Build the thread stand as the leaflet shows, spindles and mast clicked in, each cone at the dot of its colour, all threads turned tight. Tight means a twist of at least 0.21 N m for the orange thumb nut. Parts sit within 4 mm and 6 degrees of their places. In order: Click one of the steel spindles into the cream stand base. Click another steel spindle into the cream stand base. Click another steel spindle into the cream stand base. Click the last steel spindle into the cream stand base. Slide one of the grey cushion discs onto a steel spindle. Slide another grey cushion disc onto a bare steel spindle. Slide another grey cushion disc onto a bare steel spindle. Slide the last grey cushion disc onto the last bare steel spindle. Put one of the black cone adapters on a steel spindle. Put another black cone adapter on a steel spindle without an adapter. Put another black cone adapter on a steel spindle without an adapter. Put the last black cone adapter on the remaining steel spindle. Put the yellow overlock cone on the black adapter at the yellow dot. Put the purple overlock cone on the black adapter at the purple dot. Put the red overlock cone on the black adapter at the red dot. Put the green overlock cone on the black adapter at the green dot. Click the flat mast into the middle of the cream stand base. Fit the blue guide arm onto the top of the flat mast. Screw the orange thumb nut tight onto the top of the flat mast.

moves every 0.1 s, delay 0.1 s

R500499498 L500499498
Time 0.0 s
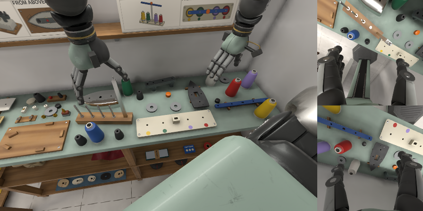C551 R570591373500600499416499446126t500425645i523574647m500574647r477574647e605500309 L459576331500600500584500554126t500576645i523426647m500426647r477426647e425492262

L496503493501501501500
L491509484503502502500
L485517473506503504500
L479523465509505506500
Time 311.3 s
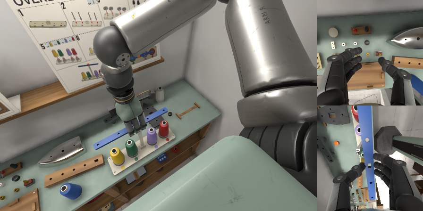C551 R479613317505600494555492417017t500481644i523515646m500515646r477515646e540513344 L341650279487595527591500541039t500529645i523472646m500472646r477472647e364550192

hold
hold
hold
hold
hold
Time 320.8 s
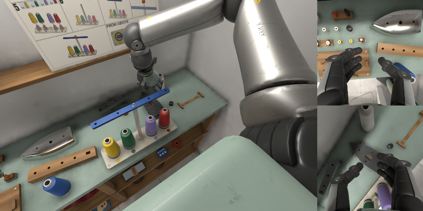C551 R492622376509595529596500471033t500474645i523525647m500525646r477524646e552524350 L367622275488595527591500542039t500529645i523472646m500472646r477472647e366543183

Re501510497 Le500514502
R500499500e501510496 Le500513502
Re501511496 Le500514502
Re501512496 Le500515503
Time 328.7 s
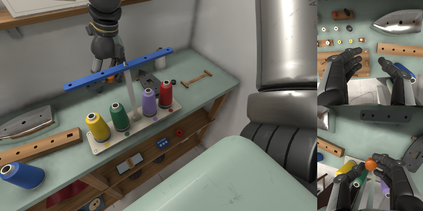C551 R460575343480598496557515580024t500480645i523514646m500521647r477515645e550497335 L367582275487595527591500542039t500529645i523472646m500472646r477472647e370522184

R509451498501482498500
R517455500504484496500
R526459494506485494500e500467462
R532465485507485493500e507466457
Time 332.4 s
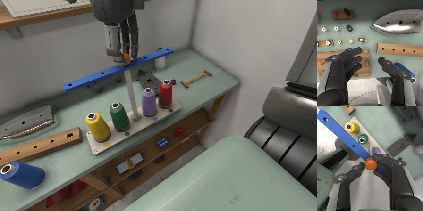C551 R480548326499600499510501600024t500480645i523515646m500522647r477515645e557476310 L366582275487595527591500542039t500529645i523472646m500472646r477472647e370522184

R502503500
R502499500
R501499500
hold
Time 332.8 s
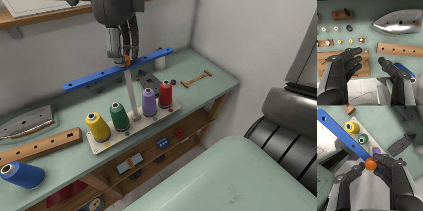C551 R480548327499600500510501600024t500480645i523515646m500521647r477515645e558476311 L366582275487595527591500542039t500529645i523472646m500472646r477472647e370522184

hold
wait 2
R501501500500524500500
R501501500499548500500
R501501500499556500500e498502503
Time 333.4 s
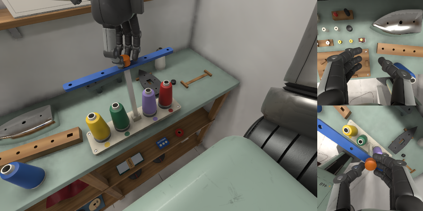C551 R480549327499600500533501594024t500480645i523515646m500521647r477515645e557477312 L366582275487595527591500542039t500529645i523472646m500472646r477472647e370522184

R501501500499557500500
R501500500500558500500e499499499
R501501501499558500500e499499500
R502500500499558500500e499500500
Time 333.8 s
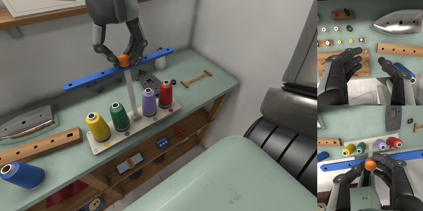C551 R480549327499600500593501537023t500480645i523515646m500521647r477515645e557477313 L366582275487595527591500542039t500529645i523472646m500472646r477472647e370522184

R502500501499557501500e500501501
R502501501499558501500t500506498i500499500e499502502
R502500500499558500500e499500500
R502500500499557500500
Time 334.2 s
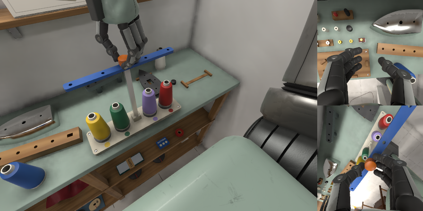C551 R480549327499600499583501445023t500479645i523514646m500520647r477515645e557477313 L367582275487595527591500542039t500529645i523472646m500472646r477472647e370522184

R502500500499557500500e499499500
R503500500499557500500
R503500499500556500500e499500499
R502501500499557500500e500500499
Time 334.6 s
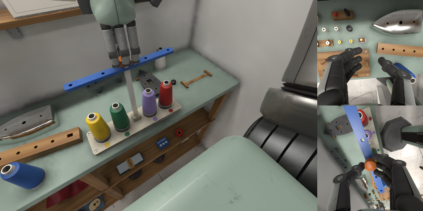C551 R480549327499600500524500403023t500479645i523514646m500520647r477515645e557478314 L367582275487595527591500542039t500529645i523472646m500472646r477472647e371522184

R502500499499557500500e499500501
R503500500499557500500e500500501
R503500500499557501500e500502502
R502500499500558500500e500500499
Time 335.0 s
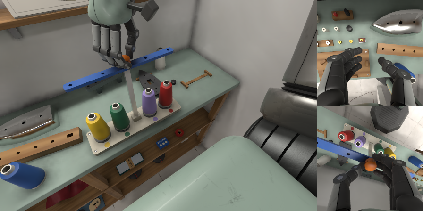C551 R480549327499600499443499418023t500480645i523514646m500521647r477515645e557477313 L367582275487595527591500542039t500529645i523472646m500472646r477472647e370522184

R502500499499557500500e499501501
R502500499499558500500e499499500
R502500499499558500500e500500501
R502500499500557500500e499500501
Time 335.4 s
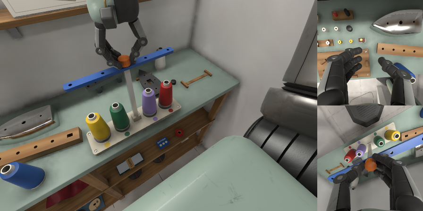C551 R481549327499600499401499490023t500480645i523514646m500521647r477515645e557477313 L366582275487595527591500542039t500529645i523472646m500472646r477472647e370522184

R502500499499558500500t500504499m500494498e499501501
R501500499499557501500t500501500m500498500
R501500499499553501500t500499500m500500501e498505507
R501500500500534500500i500501500m500501500r500501500
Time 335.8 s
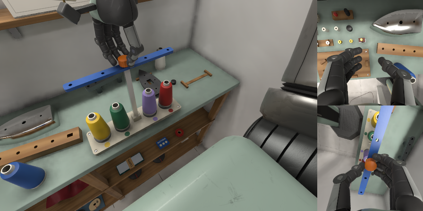C551 R481549327499600500427499568024t500480645i523514646m500521647r477515645e558478314 L367582275488595527591500542039t500529645i523472646m500472646r477472647e370522184

R501499499500508500500t500499500i500502500r500502500
R501500499500478500500t500499500m500501499
R501501500501454500500t500497500i500504500m500503500r500504500
R501501500501444500500t500493500i500509501m500506500r500508501e500493490
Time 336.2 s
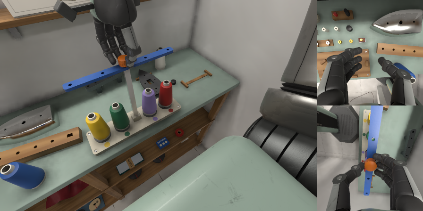C551 R480549327499600500424499565027t500478645i523516646m500523647r477517645e557478315 L366582275487595527591500542039t500529645i523472646m500472646r477472647e370522184

R501500500501442500500i500509501r500508501
R502499500501442500500i500507501m500503500r500506501
R502500499501442500500i500504500m500500499e499498497
R501499499501441500500m500499500r500502501
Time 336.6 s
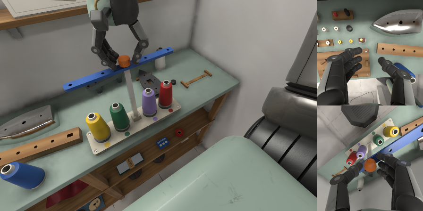C551 R480550327499600500401499484038t500472645i523524647m500528647r477525646e558476311 L366582275487595527591500542039t500529645i523472646m500472646r477472647e370522184

R501499500501442500500r500502500e498501502
R502499500501442500500i500501500r500501500
R502500500501441500500e499502502
R502500499501442500500
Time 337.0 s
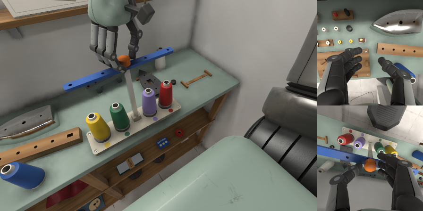C551 R480549327499600500450499414038t500472645i523526646m500527647r477526647e558476310 L366582275488595527591500542039t500529645i523472646m500472646r477472647e370522184

R501500500501442500500e498500501
R501499500501442500500
R501500500501441500500e498501502
R502500499501441500500
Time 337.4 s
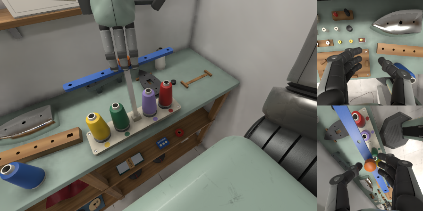C551 R480549327499600499533500406037t500472645i523526646m500527647r477526647e558475310 L366582275487595527591500542039t500529645i523472646m500472646r477472647e370522184

R502499499501441500500e498501503
R502499499501441500500
R501500500501442500500e498501503
R501500500501441500500
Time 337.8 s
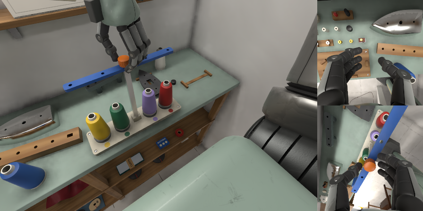C551 R480550327499600499594501466037t500472645i523526646m500527647r477526647e558476310 L366582275487595527591500542039t500529645i523472646m500472646r477472647e370522184

R502499500501442500500e499500500
R502499499501442500500
R502499500501442500500e499501502
R502499500501443500500
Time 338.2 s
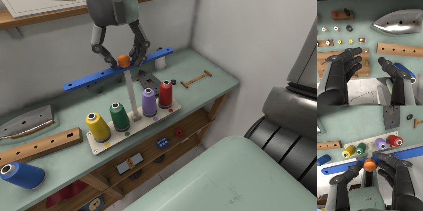C551 R480550327499600499587501550037t500472645i523526646m500527647r477526647e558475309 L366582275487595527591500542039t500529645i523472646m500472646r477472647e370522184

R501500500501441501500t500503500i500499500m500498500r500498500e500501500
R501500499501441500500t500506500i500495500m500495500r500495500
R502499499501445500500m500494500e499501502
R501499499501466500500t500506500i500495500m500494500r500495500
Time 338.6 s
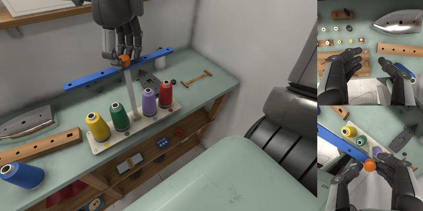C551 R480549327499600500519500598031t500475645i523524646m500524647r477523647e558475309 L366582275487595527591500542039t500529645i523472646m500472646r477472647e370522184

Rt500506500i500495500m500494500r500495500
R502500500i500495500r500495500
Rt500503499i500500499m500498499r500499500
R502500500499504500500t500507497i500500499m500497498r500499499
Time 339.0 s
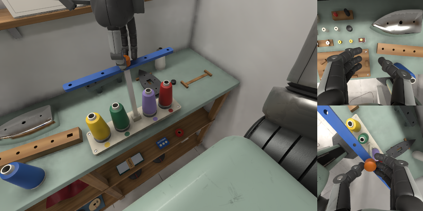C551 R480549327499600500498500600024t500479646i523518646m500520647r477518647e558475309 L366582275487595527591500542039t500529645i523472646m500472646r477472647e370522184

R502500500499524500500t500508496i500499499m500495498r500499499
R501499500499546501500
R501499500500556501500t500507497
R502499500499557500500t500509497i500498500m500493498r500498499e497503505
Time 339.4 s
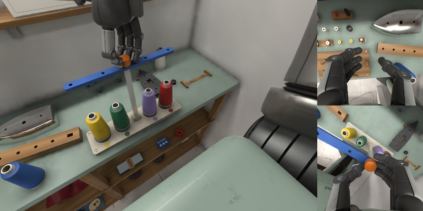C551 R480550327499600499542501591023t500480644i523518645m500521647r477517646e558477312 L367582275488595527591500542039t500529645i523472646m500472646r477472647e370522184

R502499500499559500500e498500501
R502499500499559500500e498500501
R502499500499559500500r500499500e499500500
R502499500499559500500
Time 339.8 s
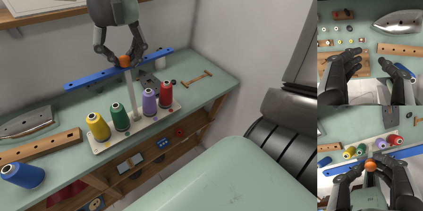C551 R480550327499600500596501526022t500480645i523516645m500520647r477516645e558478314 L367582275488595527591500542039t500529645i523472646m500472646r477472647e371522184

R502499500499559500500e499499499
R503499500499558501500
R503498499500558500500i500499500m500493498e500499498
R503499500499558500500e499499498
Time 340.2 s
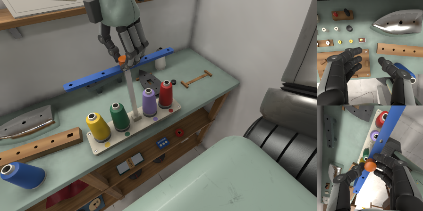C551 R480550327499600500576501434022t500480645i523516645m500520646r477515645e557478314 L367582275488595527591500542039t500529645i523472646m500472646r477472647e371522184

R502499499499558500500e499499498
R502499499499558501500e499500500
R502498499499558500500e499501502
R502498499499558500500e499499499
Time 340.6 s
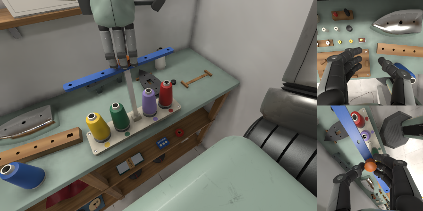C551 R480550327499600500510500400022t500480645i523515645m500520647r477515645e557478314 L367582275487595527591500542039t500529645i523472646m500472646r477472647e371522184

R502499499499559500500
R502499498499558500500m500492498r500499500e500499499
R502499498499559501500e499499499
R502498498500557500500e499499498
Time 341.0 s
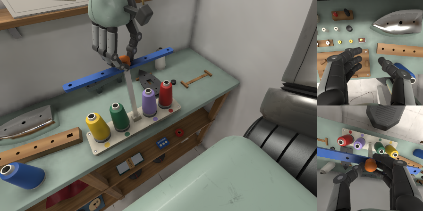C551 R480550327499600499430499429022t500481645i523515645m500521647r477515645e557478314 L367582275487595527591500542039t500529645i523472646m500472646r477472647e370522183

R501499499499557500500e498500500
R501499499499558500500m500491498e498501501
R501498499499559501500e499500500
R501499499499559501500t500506498m500493498
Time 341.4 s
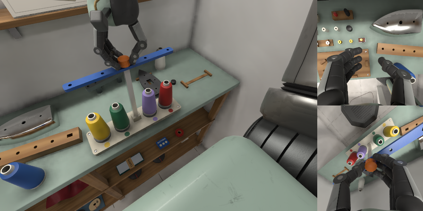C551 R481550327499600500400499507022t500481644i523515645m500521647r477514645e557478314 L366582275487595527591500542039t500529645i523472646m500472646r477472647e370522184

R501499499499558500500t500502499m500498499e498500500
R501499500499554500500t500499500m500501500e497498497
R500498499500534500500i500501500r500501500
R501498500500508500500i500502500m500501500r500502500
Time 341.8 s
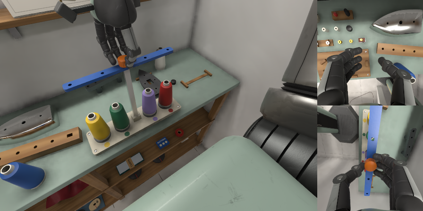C551 R480549327499600500436500577025t500479645i523515645m500522647r477514645e557478314 L366582275487595527591500542039t500529645i523472646m500472646r477472647e370522184

R501499500500478500500t500499500m500501500
R501500500501454500500t500497500i500504500m500503500r500504500e500495492
R502500500501443500500t500493500i500508501m500506500r500508501
R502499500501442500500t500492499i500508501m500504499r500509501
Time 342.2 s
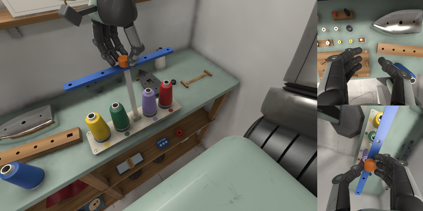C551 R480549327499600500410499544029t500477645i523518645m500524647r477517645e557477312 L366582275487595527591500542039t500529645i523472646m500472646r477472647e370522184

R502500500501442500500t500494500i500506501r500507501
R502500500501442500500t500498500e499499499
R502500500501442500500i500502500e499502504
R501500500501442500500t500501500r500502500
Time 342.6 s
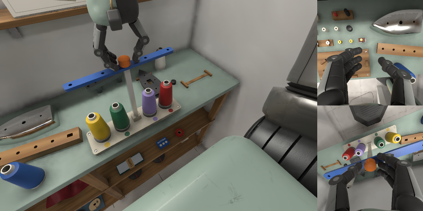C551 R480549327499600500408499460038t500471645i523525646m500527646r477525646e558475310 L366582275487595527591500542039t500529645i523472646m500472646r477472647e370522184

R501500499501441500500i500501500e498501501
R502499499501442500500
R502499500501442500500e498501503
R502499499501441500500
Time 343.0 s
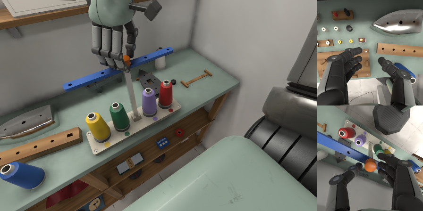C551 R480549327499600500472499404038t500472645i523526646m500527646r477527646e558476310 L366582275488595527591500542039t500529645i523472646m500472646r477472647e370522184

R501500500501442500500e498500501
R501500500501443500500
R501500499501442500500e497501502
R502499499501442500500
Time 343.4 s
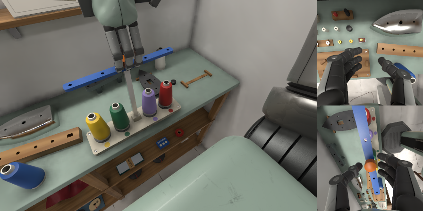C551 R480550327499600499555500417038t500472645i523526646m500527646r477527646e558475310 L366582275487595527591500542039t500529645i523472646m500472646r477472647e370522184

R502499500501441500500e498501502
R502499500502441500500
R501500500501442500500e499501503
R502499499501443500500
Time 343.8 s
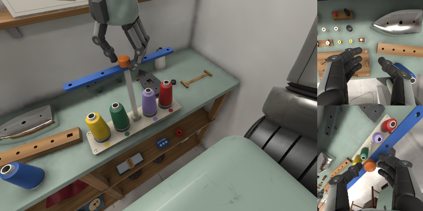C551 R480550327499600500599501489038t500472645i523526646m500527646r477527646e558475310 L366582275487595527591500542039t500529645i523472646m500472646r477472647e370522184

R502499500501442500500e499501501
R502499499501442500500
R501500499501441500500e498501502
R501500500501442500500t500502500i500499500m500499500r500499500
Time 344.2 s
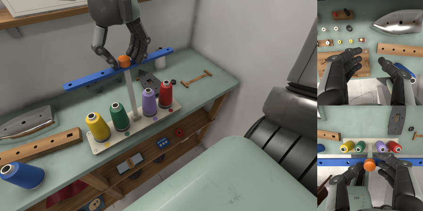C551 R480549327499600500564501577038t500472645i523526646m500527646r477527646e558475310 L366582275487595527591500542039t500529645i523472646m500472646r477472647e370522184

R501500500501442500500t500505500i500496500m500495500r500496500
R502499500501445500500m500492500r500492500e499500500
R502499499501466500500t500505500i500496500m500496500r500496500
R502500500500488500500t500505500i500496500m500496500r500496500
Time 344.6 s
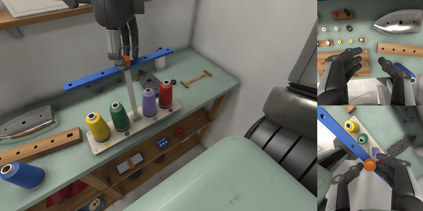C551 R480550327499600500500500600028t500476645i523523646m500522646r477522646e558475309 L366582275487595527591500542039t500529645i523472646m500472646r477472647e370522184

Rt500505500i500496500m500496500r500496500
Rt500500501i500499500m500499500r500499500
R501499500500504500500t500503499
R501499500500524501500t500507497i500499499m500498499r500499499
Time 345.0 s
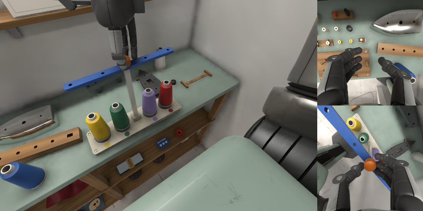C551 R480550327499600500497500600025t500478645i523520646m500520647r477519646e558475309 L366582275487595527591500542039t500529645i523472646m500472646r477472647e370522184

R501500500499546501500t500510496i500497499m500496499r500497499
R502500500499557500500t500508497
R502499500499559500500t500509498i500497500m500494499r500497500e496505509
R501499500499560500500e498501502
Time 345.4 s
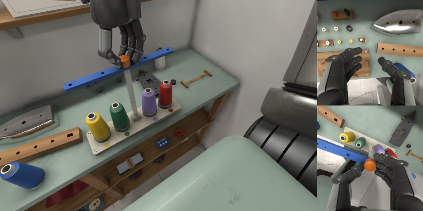C551 R480550327499600500558501581023t500480644i523517645m500520646r477517645e557477313 L366582275487595527591500542039t500529645i523472646m500472646r477472647e370522184

R502499501499560500500i500498500
R502499501499559500500t500508497m500494498e499499499
R502500501499559501500
R503499500499559500500e500499499
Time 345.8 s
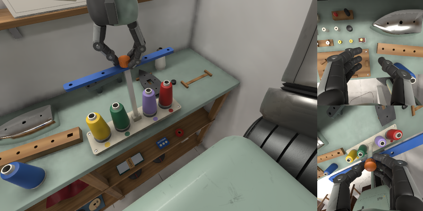C551 R480550327499600499600501508022t500480645i523515646m500520647r477515645e557478314 L367582275488595527591500542039t500529645i523472646m500472646r477472647e371522184

R503499500499560500500t500507497e499499498
R502499500500558500500e499500499
R503499500499558500500t500508497e499500500
R503499500499559501500e499501502
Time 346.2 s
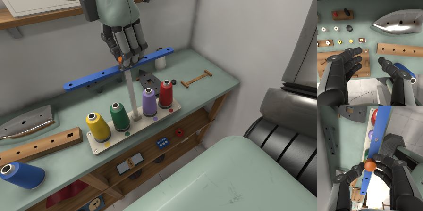C551 R480550327499600500561500421022t500480645i523515645m500520646r477515645e557478314 L367582275488595527591500542039t500529645i523472646m500472646r477472647e371522184

R503499500499559500500t500509497i500499499m500493498r500499499e500499499
R503499499499559500500m500492498
R502499499499558500500i500499500r500499500e499499499
R502499499499558501500e499499499
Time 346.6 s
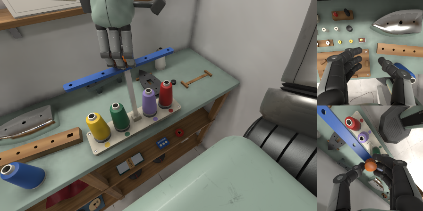C551 R480550327499600499490499401022t500481644i523514645m500520647r477514645e557478314 L367582275488595527591500542039t500529645i523472646m500472646r477472647e371522184

R502498498500560500500e499498497
R502499499499559500500e498500500
R501499499499558500500e499500499
R501499499499559500500t500507498e499500500
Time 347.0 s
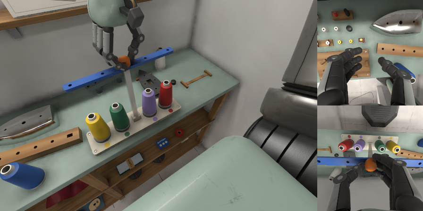C551 R480550327499600499417499445022t500481644i523514645m500521647r477514645e557478313 L367582275487595527591500542039t500529645i523472646m500472646r477472647e370522184

R501499499499558500500e499501501
R501499499499559500500e499500500
R501499499500559500500t500505498m500494498
R501499500500559500500t500502499m500498499e499502503
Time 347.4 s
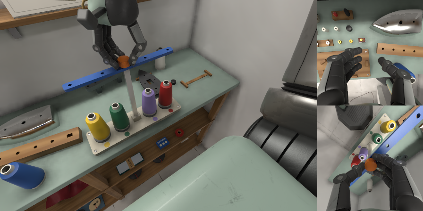C551 R480550327499600499404499529022t500481645i523514645m500521647r477514645e557478313 L366582275487595527591500542039t500529645i523472646m500472646r477472647e370522184

R501499500499554501500t500499500m500501500e500499499
R501498500499534501500i500501500r500501500
R501499499500509500500i500502500m500501500r500502500
R501499499501478500500t500500499m500501500
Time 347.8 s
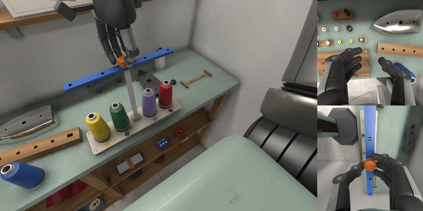C551 R480550327499600499439500579026t500478645i523514645m500522647r477515645e557478314 L366582275487595527591500542039t500529645i523472646m500472646r477472647e370522184

R501499499501454500500t500498499i500504500m500503500r500504500
R502499499501443500500t500493500i500509501m500507500r500509501
R502499500501442500500t500492500i500509501m500505500r500509501
R502500500501442500500t500495500i500507501m500502500r500507501
